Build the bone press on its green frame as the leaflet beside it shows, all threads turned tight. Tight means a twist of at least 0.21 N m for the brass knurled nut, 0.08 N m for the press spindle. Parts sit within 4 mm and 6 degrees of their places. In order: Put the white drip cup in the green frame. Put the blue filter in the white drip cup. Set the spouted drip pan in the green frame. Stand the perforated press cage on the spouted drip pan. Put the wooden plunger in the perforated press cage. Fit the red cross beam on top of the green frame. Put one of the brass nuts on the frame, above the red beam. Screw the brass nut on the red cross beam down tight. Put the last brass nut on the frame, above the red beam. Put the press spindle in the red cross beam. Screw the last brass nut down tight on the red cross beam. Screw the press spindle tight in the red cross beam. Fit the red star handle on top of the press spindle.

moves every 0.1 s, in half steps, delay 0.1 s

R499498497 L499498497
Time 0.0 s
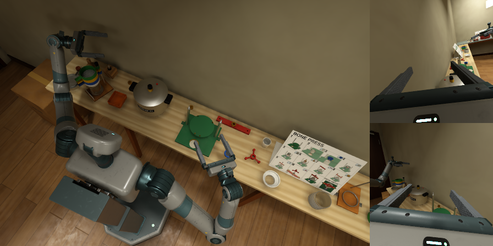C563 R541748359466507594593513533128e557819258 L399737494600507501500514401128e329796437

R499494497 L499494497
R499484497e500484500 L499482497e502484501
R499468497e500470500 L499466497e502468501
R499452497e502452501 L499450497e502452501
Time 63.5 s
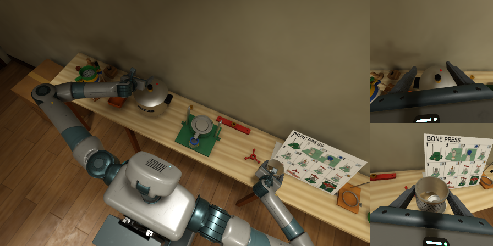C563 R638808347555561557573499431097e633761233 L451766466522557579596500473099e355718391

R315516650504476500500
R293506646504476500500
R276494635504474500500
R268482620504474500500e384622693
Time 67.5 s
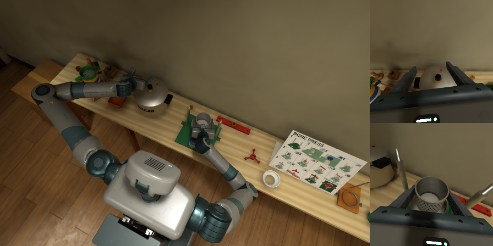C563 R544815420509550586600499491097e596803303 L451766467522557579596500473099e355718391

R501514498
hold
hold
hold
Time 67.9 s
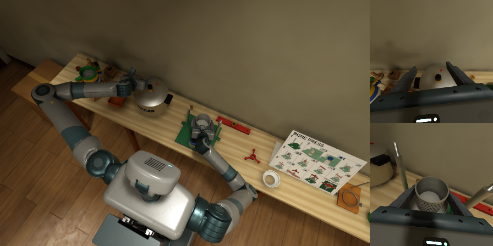C563 R544817420509550586600499491097e596803303 L451766467522557579596500473099e355718391

R502498496500500500518
hold
hold
hold
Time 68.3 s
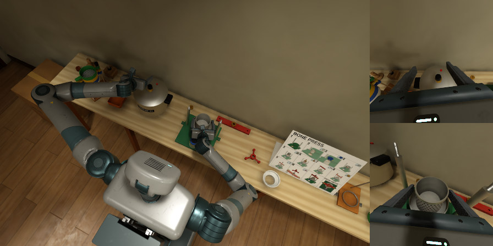C563 R545817420509550586600499491115e596803303 L451766467522557579596500473099e355718391

hold
R499498497
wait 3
R500472478
R497444456
R496416440
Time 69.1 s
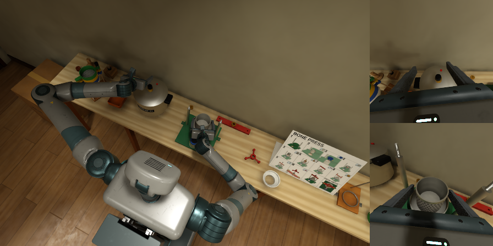C563 R544814418509550586600499491115e597802302 L451766467522557579596500473099e355718391

R496400436500502500500e513484511
R499376448497506501500e501476543
R502354463496512503500
R517340479495518502500
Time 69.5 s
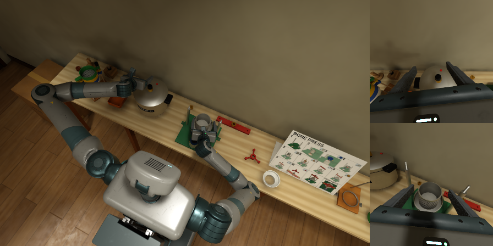C563 R544795409511551586599499488115e598799307 L451766467522557579596500473099e355718391

R538342485495520502500
R582372487493522501500e519432570
R626410484495524502500e548442515
R661448476495524502500e575458461
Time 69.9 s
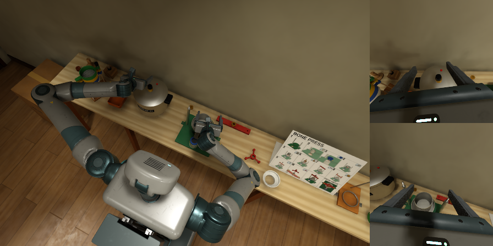C563 R554773407520554582597500477115e600788320 L451767467522557579596500473099e355718391

R679470465497524501500e591466422
R685484454497522501500e596470395
R684488443500522500500e592470380
R680488432498522499500e589466372
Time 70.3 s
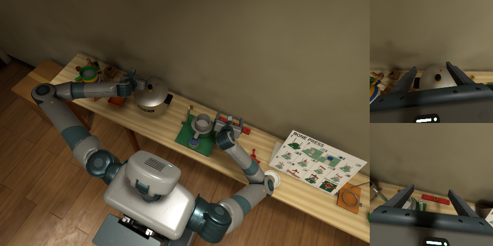C563 R584770401530555578593500464115e616783305 L451766467522557579596500473099e355718391

R676486421498522499500e581462366
R668486411497522501500e573458360
R664486406497522501500e565452358
R660486409498522499500e555450360
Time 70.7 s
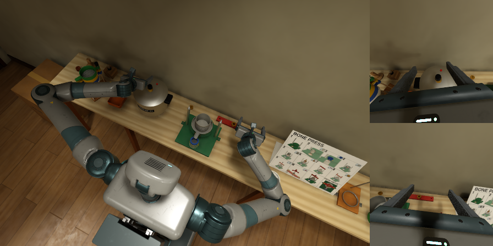C563 R612768388538557573588500453115e628776282 L451766467522557579596500473099e354718391

R659486420498520499500e543446370
R648488434498518499500e532450389
R628490447498516499500
R586494466500512500500
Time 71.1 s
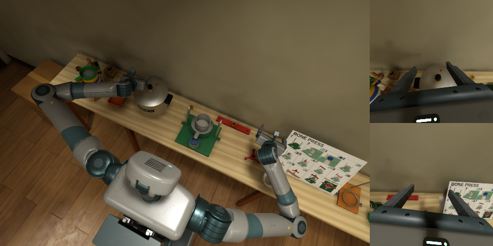C563 R637766377546557568583500444115e635767262 L451766467522557579596500473099e354718391

hold
hold
hold
hold
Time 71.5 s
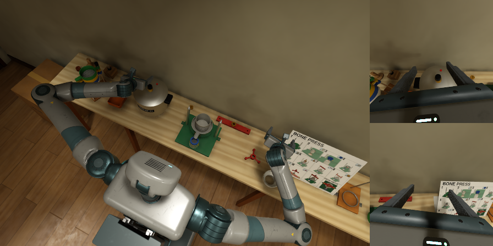C563 R643766375548557567581500442115e636765258 L451766467522557579596500473099e355718391

R499498497
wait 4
B500501500
R497498496 B499506500
B499512500
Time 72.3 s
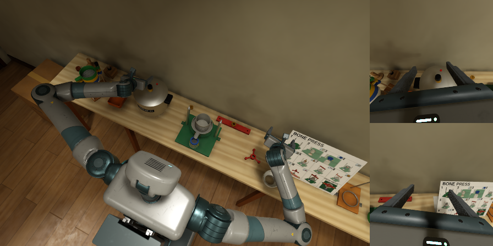C563 R642766375548557567581500442115e635765258 L451766467522557579596500473099e354718392

R494496499 B498519500
B497526500
B496532500
B496538501
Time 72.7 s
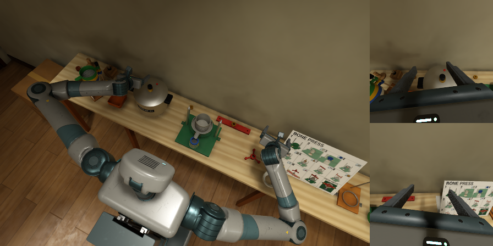C563 R634766377548557567581500442115e625765262 L443766470522557579596500473099e344718395

B496543501
B495548500
B495552500
B494557501
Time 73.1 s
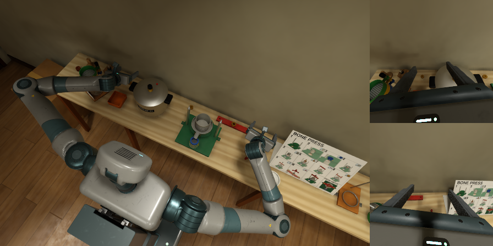C563 R615766384548557567581500442115e605765269 L424766476522557579596500473099e324718402

B494561501
B493564500
B493567500
B492569501
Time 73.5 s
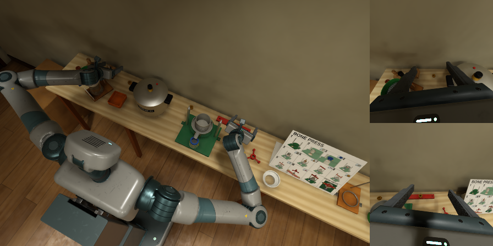C563 R589766394548557567582500442115e579765279 L398766485522557579596500473099e298718411

B492571501
B493572501
B493572501
B493572501
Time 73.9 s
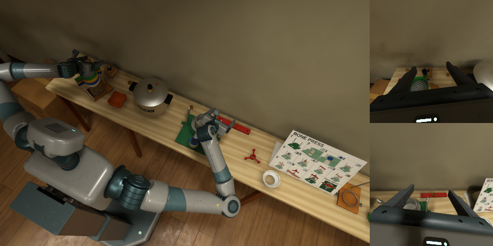C563 R559766405547557567582500442115e550765290 L368766496522557579596500474099e268718421

B492572500
B492571500
B493568501
B493566501
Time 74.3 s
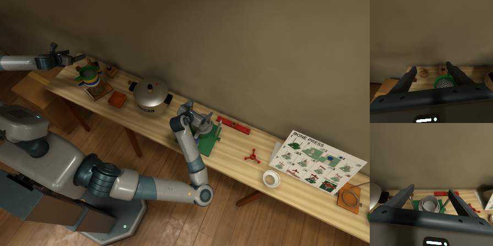C563 R530766415547557567582500442115e520765300 L338766506521557579597500474099e238718431

B493563501
B494560500
B494555500
R502500496 B494551501
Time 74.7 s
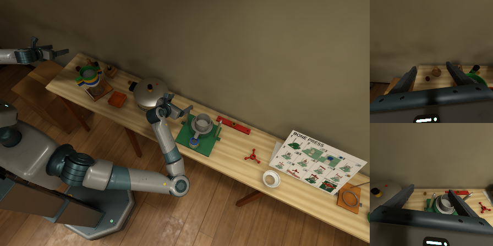C563 R504766425547557567582499443115e495765309 L312766515521557579597500474099e213718440

B495546501
B496541500
B497535500
B497530501
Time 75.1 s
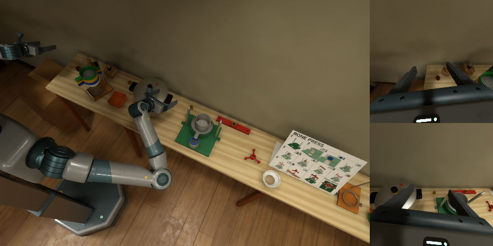C563 R485766431547557567582499443115e478765315 L293766521521557579597500474099e196718446

B498524500
B498517500
B499510500
hold
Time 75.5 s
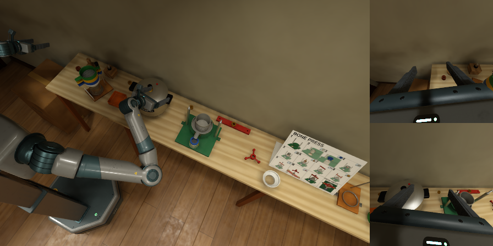C563 R476766435547557567582499443115e471765318 L283766525521557579597500474099e188718448

hold
hold
hold
hold
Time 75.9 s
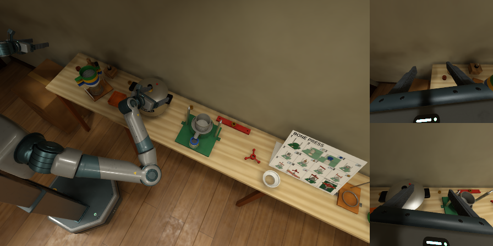C563 R476766434547557567582500443115e471765318 L284766525521557579597500474099e188718448

hold
L523524507501502498495
L550550516503506499488
L574578525503510499500
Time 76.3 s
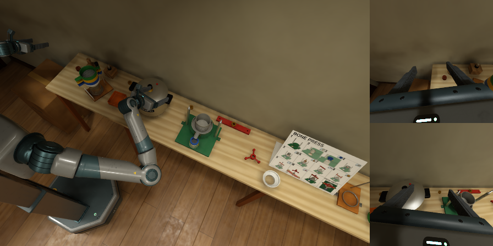C563 R476766434547557567582500443115e471765318 L285768525522557579596500474087e190719451

L585590530505510498493
L591596533505510498500
L592596531505510498493
L592596530505512498500
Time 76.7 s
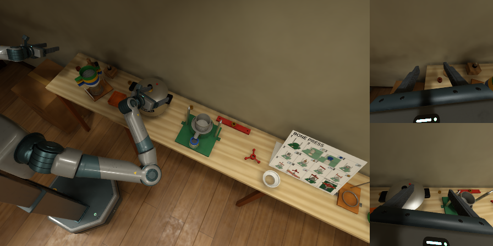C563 R476766435547557567582500443115e471765318 L299783531526555579595500468073e203725461

L592596530505512498493e587554549
L592596531505512498500e587552545
L592596531505512498494
L589598532505510498500
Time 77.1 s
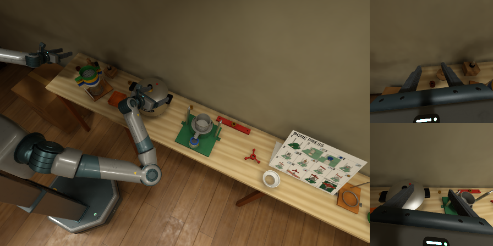C563 R476766434547557567582500443115e471766318 L315799536532552579593500462060e217734468

L584598534504510497500
L567590537504508497500
L547578536
L525552526
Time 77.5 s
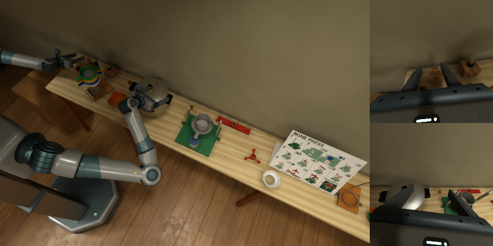C563 R476766435547557567582500443115e471765318 L328815543537550578591500458060e230745472

hold
L501506503
hold
hold
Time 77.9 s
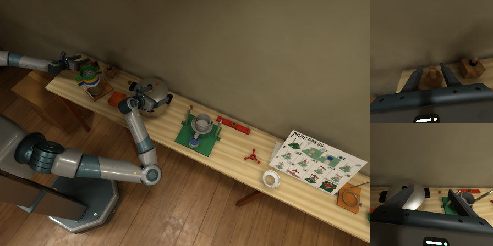C563 R476766434547557567582500443115e471765318 L330820545537550578590500457060e232747472

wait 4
L501496498
hold
hold
hold
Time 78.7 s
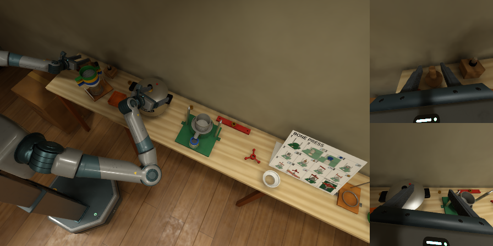C563 R476766434547557567582500443115e471765318 L331820545537550578590500457060e232747472

hold
L504520511
L509540522500500500497
L513556528
L515556529500500500493
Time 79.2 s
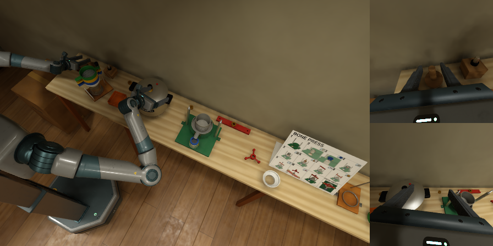C563 R476766434547557567582500443115e471765318 L332825548537550578590500457057e235750472

L512548526
L510540520500500500493
L505524513
L502512505
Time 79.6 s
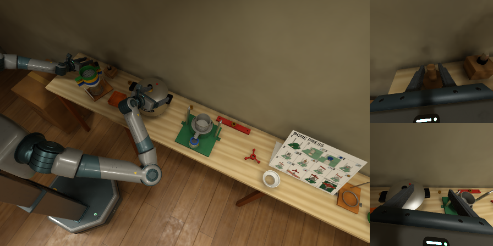C563 R476766435547557567582500443115e471765318 L334832552537550578590500457045e240755472

hold
L498500499501500498493
hold
L498498499500500500493
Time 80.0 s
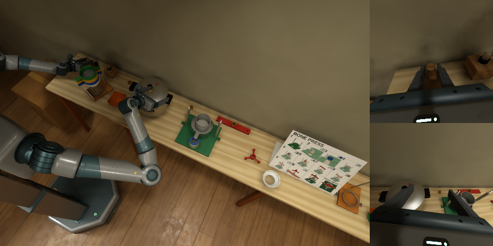C563 R476766434547557567582500443115e471765318 L334833552538550578590499457038e241756472

hold
L498498499500500500493
hold
L498498499500500500493
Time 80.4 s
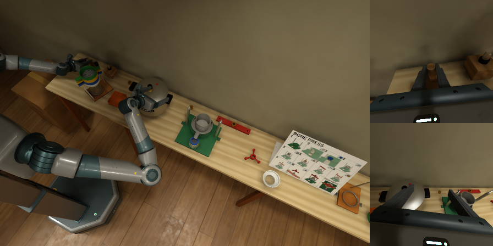C563 R476766434547557567582500443115e471765318 L334833552537550578590500457027e241756472

hold
L498498499500500500493
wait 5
L499472497
L499446497
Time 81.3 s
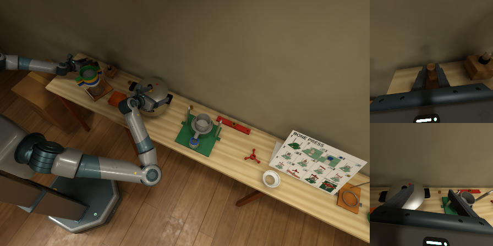C563 R476766435547557567582500443115e471765318 L334833552537550578590500457027e241755472

L498426499e489450513
L496428498
L499448497
hold
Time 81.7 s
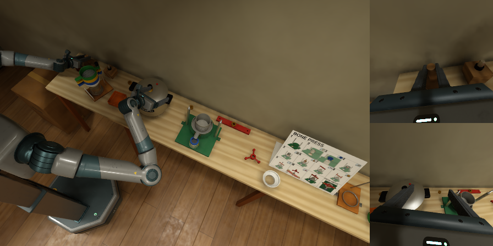C563 R476766434547557567582500443115e471765318 L334822552537550578590500457027e238748474

L498488499
hold
hold
hold
L495464487500506500500
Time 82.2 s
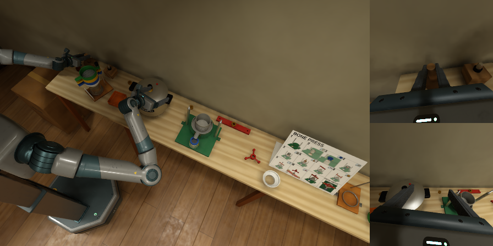C563 R476766435547557567582500443115e471765318 L334821552537550578590500457027e238747474

L491428473500514500500
L486392460500524500500
L484376450501530498500
L482366445501532498500
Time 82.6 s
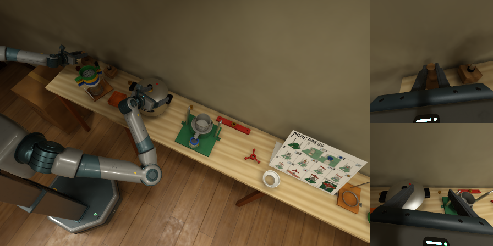C563 R476766435547557567582500443115e471765318 L332807547545550574585500448027e228737473

L482364442500534500500
L482364442500534500500
L483364443500534500500
L484362441500534500500e442386465
